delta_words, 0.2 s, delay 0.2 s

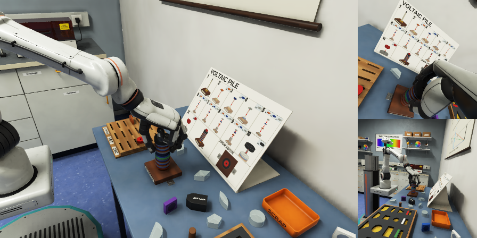R -44 466 596, 1 100 -1, 97 -1 25, 41, tips 22 36 176, 34 98 178, 9 98 178, -14 58 83, -30 58 75. Camera 576, 1 52 86, 100 -2 0

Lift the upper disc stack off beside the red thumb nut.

R up 6 close 15t501519495i499491498m500489497r499502497l500501497
